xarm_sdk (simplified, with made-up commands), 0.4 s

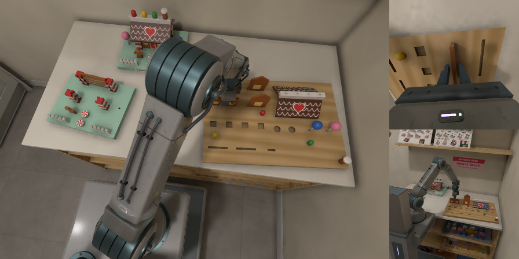R 550 -216 62, 0 0 -100, 100 9 0, 22. Base. Camera 144 -149 797, 34 5 -94, 13 -99 0
arm.set_servo_cartesian([550.3, -216.3, 62.4, 179.8, 0.1, 95.1])
arm.set_gripper_position(171)
base.move(0.0, 0.0, 0.0)

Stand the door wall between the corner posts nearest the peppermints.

arm.set_servo_cartesian([549.9, -216.1, 62.4, 179.8, 0.0, 95.1])
arm.set_gripper_position(1)
